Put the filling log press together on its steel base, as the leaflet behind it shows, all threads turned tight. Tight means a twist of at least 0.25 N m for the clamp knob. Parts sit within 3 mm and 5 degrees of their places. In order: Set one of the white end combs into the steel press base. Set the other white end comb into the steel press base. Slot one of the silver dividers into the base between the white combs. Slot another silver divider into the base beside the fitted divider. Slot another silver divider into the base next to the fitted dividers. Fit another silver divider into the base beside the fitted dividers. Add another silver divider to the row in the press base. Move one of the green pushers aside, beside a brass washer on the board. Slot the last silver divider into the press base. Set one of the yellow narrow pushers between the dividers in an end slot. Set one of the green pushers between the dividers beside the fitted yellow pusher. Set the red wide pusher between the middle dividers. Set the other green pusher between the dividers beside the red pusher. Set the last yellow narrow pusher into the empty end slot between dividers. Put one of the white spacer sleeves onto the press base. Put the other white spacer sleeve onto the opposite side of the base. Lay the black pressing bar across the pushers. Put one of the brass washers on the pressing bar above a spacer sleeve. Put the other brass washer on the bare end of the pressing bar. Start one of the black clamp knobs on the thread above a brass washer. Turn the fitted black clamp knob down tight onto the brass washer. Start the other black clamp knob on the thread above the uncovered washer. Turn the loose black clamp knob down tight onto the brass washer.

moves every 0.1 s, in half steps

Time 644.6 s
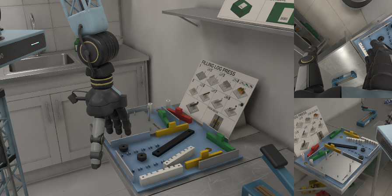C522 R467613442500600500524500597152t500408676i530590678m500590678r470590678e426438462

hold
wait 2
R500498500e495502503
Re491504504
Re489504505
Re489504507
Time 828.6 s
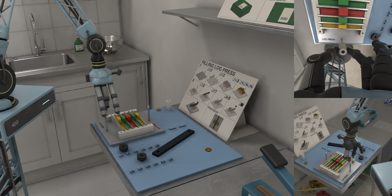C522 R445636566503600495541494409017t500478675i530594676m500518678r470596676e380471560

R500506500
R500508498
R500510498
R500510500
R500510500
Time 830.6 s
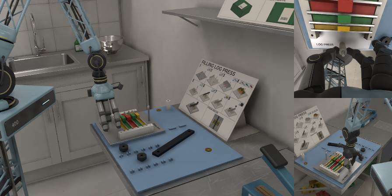C522 R445654566502600495541494409017t500478675i530594676m500518678r470596676e395479568

R500514500
hold
hold
hold
R500500500t500507498m500489496
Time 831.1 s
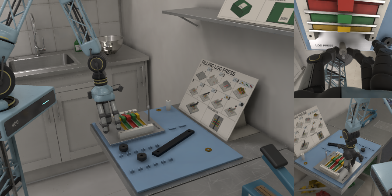C522 R445655566503600495541494409017t500478675i530594676m500518678r470596676e397480568

R500502500t500501500m500499500
Rt500499500m500501500
hold
Rt500499499m500500499
Rt500499500
Rt500495500m500504500
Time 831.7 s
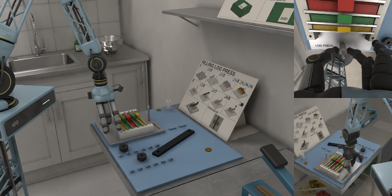C522 R445656566503600495541494409021t500476675i530594676m500521678r470596676e397480568

hold
Ri500504498m500504500r500504498
Rt500499500i500516492r500515492
R500496500i500520489r500519489
R500486500i500518488r500518488
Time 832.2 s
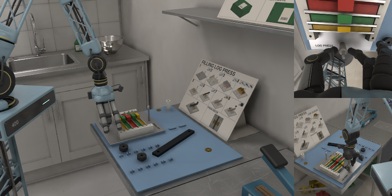C522 R445656566503600495541494409030t500472676i530608670m500525678r470609669e397480568

R502472502t500499500i500513490m500502500r500514489
R512458508i500510492r500510492
R527452521i500507494
R550458540
R570468556i500502498r500501499
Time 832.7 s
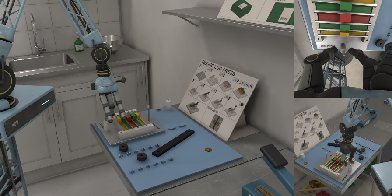C522 R451645570503600495541495409032t500471676i530623658m500527678r470624657e390477568

R579480562
R581488562
R581494562e528538545
R582498564i500501500
R580500566
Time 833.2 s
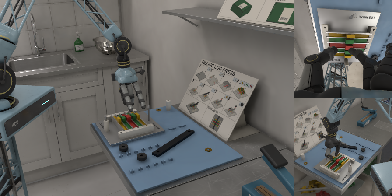C522 R473642587502600494541494409033t500471676i530625657m500527678r470624657e396486579

R580500564502500500500
R581500562
R581500562
R580500564
R580500564
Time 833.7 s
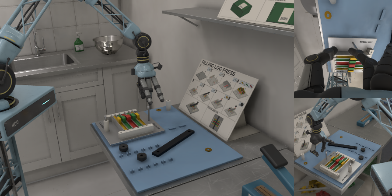C522 R494642604501600495541494409033t500471676i530625657m500527678r470624657e407499588

R580500564
R580504564
R579512562502500500500
R574520557e547572526
R559528546
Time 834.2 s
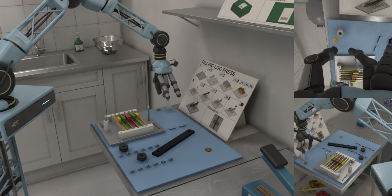C522 R516645621501600495541495409033t500471676i530625657m500527678r470624657e420516596

R540530532
R524528517
R514524507
R505518503
R500510500
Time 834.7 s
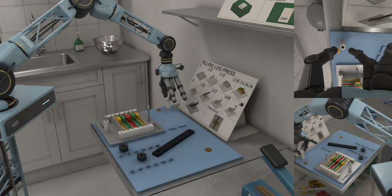C522 R522652626501600495541495409033t500471676i530625657m500527678r470624657e425526598

hold
hold
hold
hold
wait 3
R500510500
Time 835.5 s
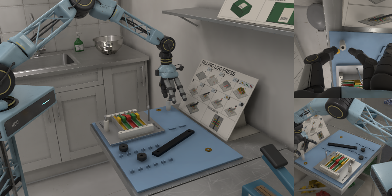C522 R522652626502600495541495409033t500471676i530625657m500527678r470624657e425525598

R500520500
R500522498
R500518498
R500516498500500498500
R500514500t500501500m500499500
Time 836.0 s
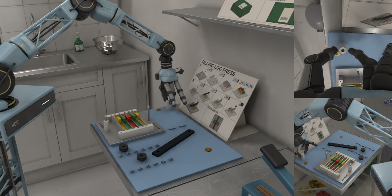C522 R522657626502600495541495409033t500471676i530625657m500527678r470624657e426528599

R500510500t500504500m500496500
R500506500
R500504498t500504500m500496500
R500502500t500504500m500496500
Rt500504500m500496500
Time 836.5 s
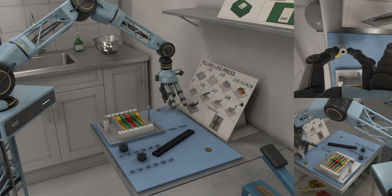C522 R522659626502600495541495409022t500476676i530625657m500522678r470624657e427529599

Rt500504500m500496500
Rt500501500m500499500
Rt500504498i500499501m500492497r500498502
Rt500510496i500495504m500484493r500493506
Rt500514494i500492507m500478490r500493506
R500498498i500493506m500479492r500492506
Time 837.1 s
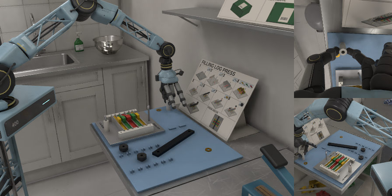C522 R522659626502600495541495409016t500479675i530619662m500519677r470618662e427529599

R500488498i500492506r500492506
R500474498i500491506r500492506
R498456498i500492505r500492505
R494440493i500492505r500492505
R485422481i500492505r500492505
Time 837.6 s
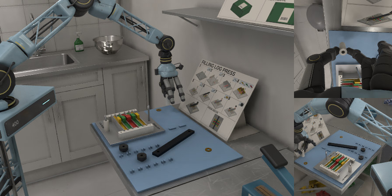C522 R522651625502600495541495409016t500479675i530608670m500519677r470607670e424524598

R476412466i500492505r500492505
R464416447
R452432433
R446452422e453428465
R440466417e455434465
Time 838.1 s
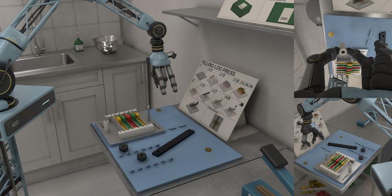C522 R510631609503600496541495409016t500479675i530600674m500519677r470599675e413503589

R440480413498500502500e461440462
R440488413
R449498425
R459506444
R476518464
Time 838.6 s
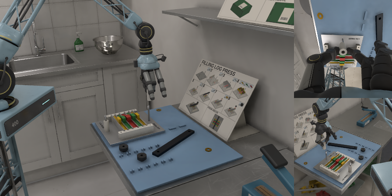C522 R496630590503600496541495409016t500479675i530600674m500519677r470599675e404490579

R488524482
R497520495
R500514498
hold
hold
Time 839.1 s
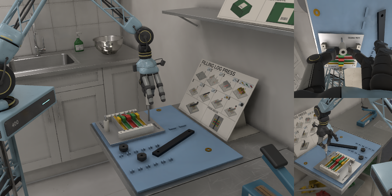C522 R496633589502600495541495409016t500479675i530600674m500519677r470599675e406491579

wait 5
R498500500
R498504500500498498500
R498506500
R498508500
R500506500
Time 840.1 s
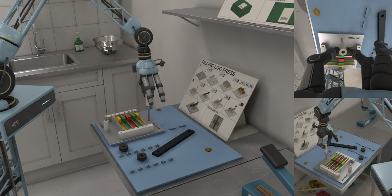C522 R495634589503600495542494409016t500479675i530600674m500519677r470599675e406491579

R500506498
R500504498
R500506500
R500506500
R500508500
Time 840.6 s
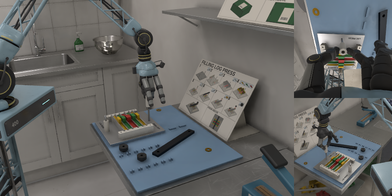C522 R495636589503600495542494409016t500479675i530600674m500519677r470599675e406492580

R500508498
R500510498
R500510500
R500510500
R500508500
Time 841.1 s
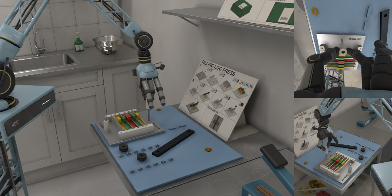C522 R495639589503600495542494409016t500479675i530600674m500519677r470599675e408493580

R500508500
R500506500
R500504500
hold
hold
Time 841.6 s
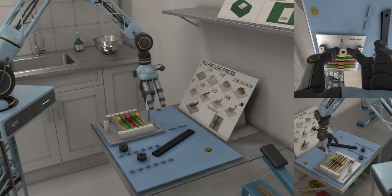C522 R495640589503600495542494409016t500479675i530600674m500519677r470599675e408494581

R500516500
R500532500
R500540500
R500536498
R500532498
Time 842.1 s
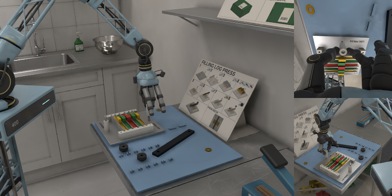C522 R495648589503600495542494409016t500479675i530600674m500519677r470599675e412497582

R500530500
R500528500
R498524500
R500518500
R500512500
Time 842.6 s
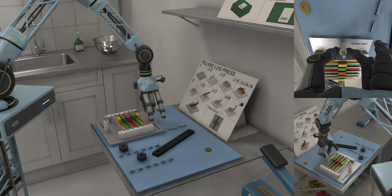C522 R495655589503600495542494409016t500479675i530600674m500519677r470599675e415501584

R500506500
hold
hold
R500502500498500500500t500507498m500489496
Rt500501500m500499500
R500502500t500499500m500501500
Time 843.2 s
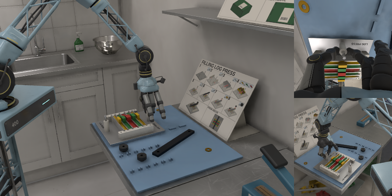C522 R495656589503600494542494409018t500479675i530600674m500520678r470599675e415502585

R500500498
Rt500499500m500500499
Rt500499500m500501500
Rt500496500m500503500
Rm500503500
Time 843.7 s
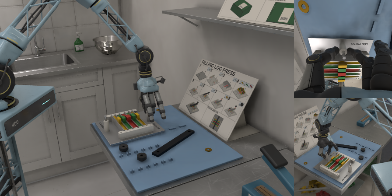C522 R495656589503600494542494409022t500476675i530600674m500522677r470599675e416502585

Ri500504497r500505497
Rt500498500i500514491m500502500r500514491
Ri500519488r500515490
R500498500t500499501i500516489r500516489
R500488500t500499501i500511491m500501501r500513490
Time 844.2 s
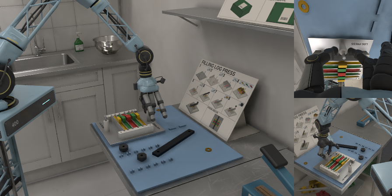C522 R495656589503600494542494409029t500473675i530618663m500525678r470615665e415502585

R500476500t500497501m500503501r500509493
R502460498t500494500i500504496m500506500
R504446491t500491500m500509500r500502498
R514436470t500489500m500511500r500501499e480468476
R524438450502500500500t500489500m500510500e491472467
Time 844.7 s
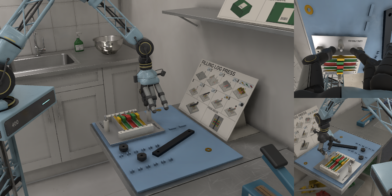C522 R497645586503600494542493409046t500464676i530624657m500534678r470622659e411496581

R531468444m500507500r500503497e510486469
R528500449i500501500e524502478
R517522467e526510490
R507526484r500504497
R501520494
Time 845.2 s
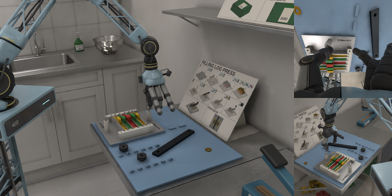C522 R502644575503600495542494409060t500457676i530625657m500541678r470623659e416495576

R500512500r500502498
hold
R500500500
hold
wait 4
Rt500497501m500503501
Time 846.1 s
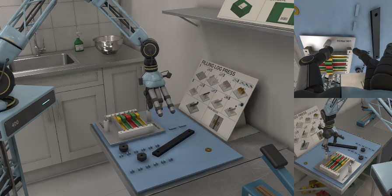C522 R502645575503600495542494409061t500457676i530625657m500541678r470625657e416496576

Rt500485504m500515503
Rt500468504m500532503
Rt500456500m500540500
Rt500457497m500534497
R493508514t500462495m500519496
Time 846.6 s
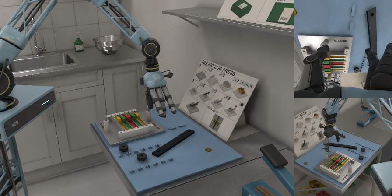C522 R504644572503600495541494409116t500443684i530625657m500583681r470625657e417496575

R490510521t500463492
R489510523t500459488
R487508523t500452483
R487506525t500465489m500497500
R485504526t500472490m500493500
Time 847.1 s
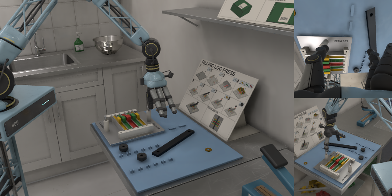C522 R504644572503600495541494409123t500442685i530625657m500588678r470625657e417496575

R485498526t500477491m500491500
R486492522t500478492m500490500
R491484514t500479493m500490499
R493478508500496502500t500482495m500490500
R502482498t500487497m500490500
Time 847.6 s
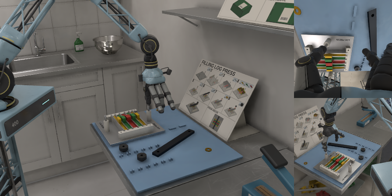C522 R503641575503600494542494410114t500436678i530625657m500573678r470625657e415494576

R510486481502496500500t500500498m500490500
R514490470502496500500t500508499m500489500
R514496470500496502500t500510499m500489500
R515500474500496502500t500508500m500489500
R515502474500496500500m500489500
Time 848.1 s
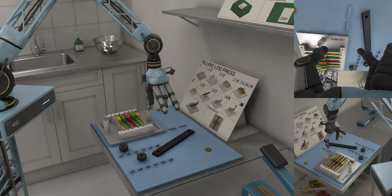C522 R506639569503600495545495411093t500441676i530625657m500556678r470625657e417493571

R512500473502494500500t500505500m500489498
R511500477502494500500t500506500m500488493
R513502475500494500500t500508500m500489488
R513502475500494502500t500508498m500490485
R513502475500494502500t500510492m500491489
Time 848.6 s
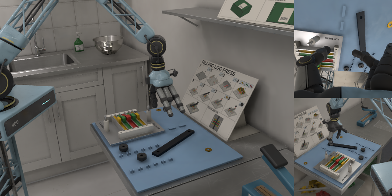C522 R510640561502600496550496414062t500451675i530625657m500536663r470625657e421494567

R514504472500494500500t500511487m500496494
R515504474500494500500t500511484m500497498
R515504474502494500500t500510489m500498500
R513506475502492500500t500505499i500499501m500497499r500499501
R512506473500492502500t500499506i500497503m500492497r500495505
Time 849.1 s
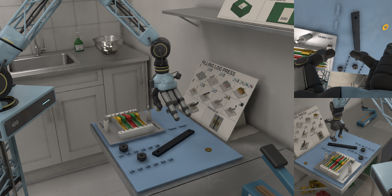C522 R513641554502600497556497417041t500466660i530625657m500530660r470624657e425495562

R513508475500494502500t500495503i500499500m500499500r500499500
R513510475500494500500t500500496i500501499m500502501r500501499
R513512475502494500500t500503495
R513512475502494500500t500504497
R513514477500492502500t500501500i500498502m500495499r500498502
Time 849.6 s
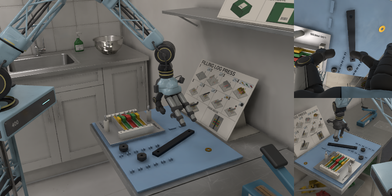C522 R517644547502600498561498421041t500466658i530625657m500530660r470625657e430497557

R512514479500492502500t500502499i500499500m500500501r500500499
R510516479500494500500m500501500r500500499
R509518477500494500500i500501499r500501499
R510518479502494500500
R510520481502494500500
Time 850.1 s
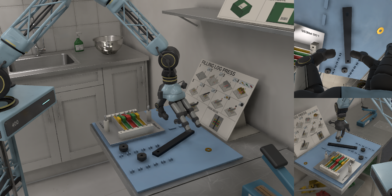C522 R520649542501600499566499425040t500467657i530625657m500530660r470625657e435500554

R509522484500494500500
R507524486500494500500
R507526486500494502500
R505526487500494502500
R504526491
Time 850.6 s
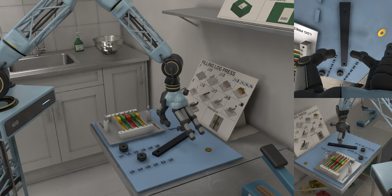C522 R522655539500600499570500429040t500467657i530625657m500530660r470624657e441504551

R505526493502496500500
R505528493502494500500
R503528493e515518501
R501526496500496500500
R500522500
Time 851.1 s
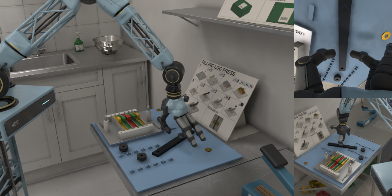C522 R523663537499600500573501432040t500467657i530625657m500530660r470624657e445508550

R500516498
R500510500
R500506500500498500500
R500504500
R500502498
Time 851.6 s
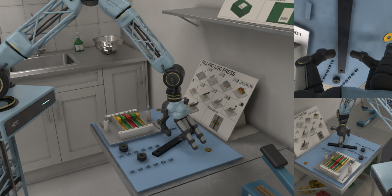C522 R523665537499600500574501432040t500467657i530625657m500530660r470624657e446510550

hold
hold
R500500500
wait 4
R500510500
R500522502
R500526502
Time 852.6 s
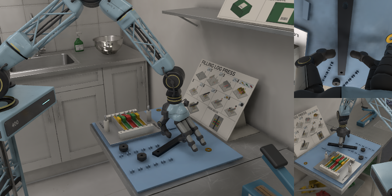C522 R523668537499600500573501432040t500467657i530625657m500530660r470624657e447512550

R500520500500500498500
R500514500
R498512500
R500510500
R500506498
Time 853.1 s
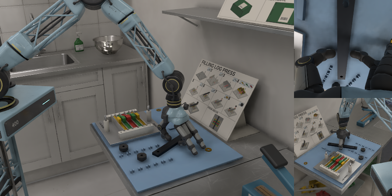C522 R523672537500600500573500432040t500467657i530625657m500530660r470624657e449514550

R500504500
R498504500
hold
Rt500500501m500500501
R500502500t500502501m500499501
Rt500505501m500496501
Rm500495500
Rt500504500m500495500
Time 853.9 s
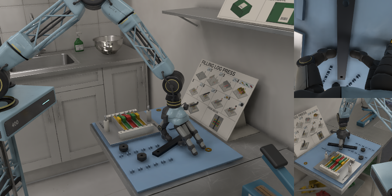C522 R523672538500600500573500432034t500470658i530625657m500528660r470624657e449514550

Rt500503500m500495500
Rt500503500m500495500
Rt500503500m500501500
Rt500502499m500495498
Rt500509495i500494505m500483492r500495505
Rt500516492i500493506m500472485r500493506
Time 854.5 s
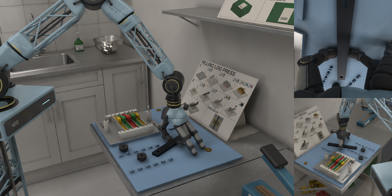C522 R523672538500600500573500432026t500473657i530622659m500522659r470623659e449514550

Rt500518491i500492506m500471483r500493506
Rt500519491i500492506m500471483r500490508
Ri500492506r500491507
Ri500492506r500491506
Ri500492505m500470482r500491506
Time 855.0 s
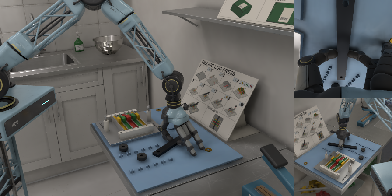C522 R523672537501600499574498432025t500474657i530616664m500522659r470616664e449514550

hold
R497492503i500492505
R497480503503502503500
R495460503503504503500t500519490i500492505r500492505
R493442506502504502500i500492505r500492505
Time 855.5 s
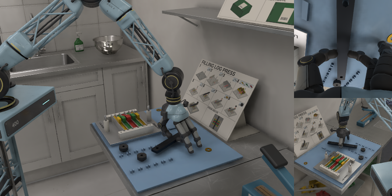C522 R522667538500600500572499431025t500474657i530607670m500522659r470607670e447512550

R481422515502508502500i500492505r500492505
R465416526500512502500i500492504r500492504
R449422538500514500500i500492504r500495502
R437436549500514500500
R428450555500516502500r500496502
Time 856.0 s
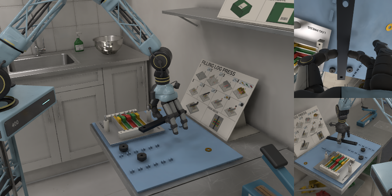C522 R512649546501600500565500424025t500474657i530596675m500522659r470598675e432497554

R425462558500518502500
R421472561500518502500
R421478561498518500500
R419484561498516500500e436474537
R417490561500516502500e438476534
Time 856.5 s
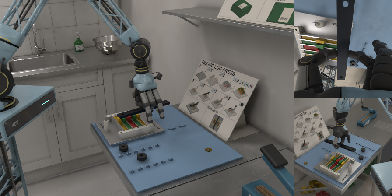C522 R489642563501600500551499414025t500474657i530595676m500522659r470595676e414486563

R419494561500514502500
R421496559500512502500
R432502552500510500500
R448508540500508500500
R468516523
